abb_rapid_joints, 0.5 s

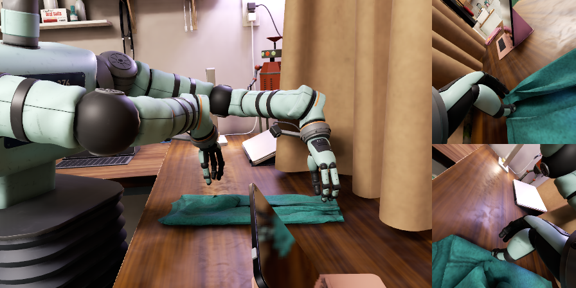R joints 96 1 -78 81 86 -58 27, 349 266 806, 1 0 -100, -1 100 0, 26, tips 13 20 104, 18 59 105, 4 58 105. L joints 61 59 -43 82 107 -68 -9, 618 237 801, 1 0 -100, -59 81 -1, 24, tips 13 -21 104, 18 -58 106, 3 -58 105. Torso joints 157. Base. Camera 729 -503 1074, -42 88 -21, 91 42 -6
T_ROB_R: MoveAbsJ [95.6,1.0,-78.0,81.2,85.7,-58.3,27.3], vmax, fine, tool0;
T_ROB_R: g_MoveTo 25.8;
T_ROB_R: Set_thumb [12.8,20.1,104.5];
T_ROB_R: Set_index [17.9,58.7,104.9];
T_ROB_R: Set_middle [3.6,58.4,105.1];
T_ROB_L: MoveAbsJ [61.3,58.7,-42.6,82.2,106.8,-68.0,-9.2], vmax, fine, tool0;
T_ROB_L: g_MoveTo 23.9;
T_ROB_L: Set_thumb [12.8,-21.2,104.3];
T_ROB_L: Set_index [17.7,-57.6,105.5];
T_ROB_L: Set_middle [3.3,-57.8,105.2];
Set_torso [157.4];
Set_base [0.0,0.0,0.0];

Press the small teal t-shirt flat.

T_ROB_R: MoveAbsJ [95.1,6.4,-77.9,86.7,86.6,-59.6,28.7], vmax, fine, tool0;
T_ROB_R: g_MoveTo 17.2;
T_ROB_R: Set_thumb [12.9,26.2,104.4];
T_ROB_R: Set_index [17.9,54.3,104.9];
T_ROB_R: Set_middle [3.6,53.1,105.1];
T_ROB_L: MoveAbsJ [61.3,58.7,-42.5,82.1,106.9,-68.0,-9.2], vmax, fine, tool0;
T_ROB_L: Set_thumb [12.9,-20.9,104.3];
T_ROB_L: Set_middle [3.3,-57.8,105.1];
